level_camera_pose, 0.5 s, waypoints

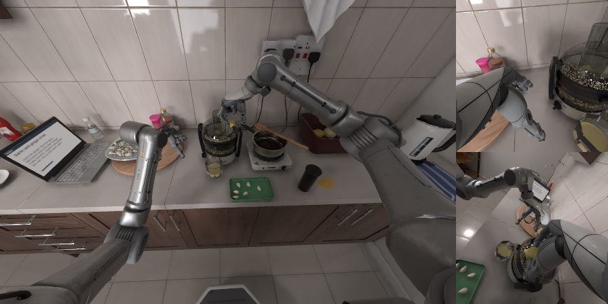R 18 329 513, 0 100 -1, -98 1 19, 14, tips 16 29 123, 18 72 123, 7 48 68, -11 46 61. L -208 466 536, 49 86 11, 20 1 -98, 101, tips 9 7 134, 25 -110 136, 6 -110 136, -11 -110 132. Base. Head -3 43. Camera 599, 0 68 73, 100 0 0
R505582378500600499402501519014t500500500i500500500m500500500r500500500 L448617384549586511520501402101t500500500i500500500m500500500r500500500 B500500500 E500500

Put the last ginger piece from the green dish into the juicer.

R491578400501600500407500536000t500506498i500495499r500499500 L448616384549586511520501402101t500501500m500499500r500499500
